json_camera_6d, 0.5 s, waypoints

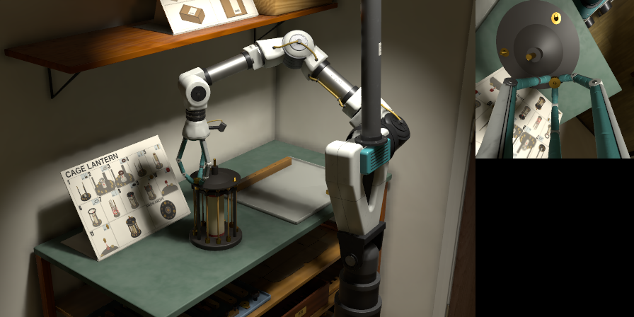R -126 67 2116, 0 92 38, -33 36 -87, 18, tips 0 -15 199, 14 8 199, -13 8 199. Base. Camera 1108, 0 -92 -38
{"arm": {"position": [-0.126, 0.067, 2.116], "rotation": [0.942, 0.128, -0.309, -0.335, 0.362, -0.870], "gripper": 0.018, "thumb": [0.000, -0.015, 0.199], "index": [0.014, 0.008, 0.199], "middle": [-0.013, 0.008, 0.199]}, "base": [0.000, 0.000, 0.000]}

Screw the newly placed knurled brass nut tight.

{"arm": {"position": [-0.126, 0.065, 2.116], "rotation": [0.503, 0.331, -0.798, -0.864, 0.193, -0.465], "gripper": 0.003, "thumb": [0.000, 0.000, 0.194], "index": [-0.003, -0.006, 0.191], "middle": [0.004, -0.006, 0.191]}, "base": [0.000, 0.000, 0.000]}
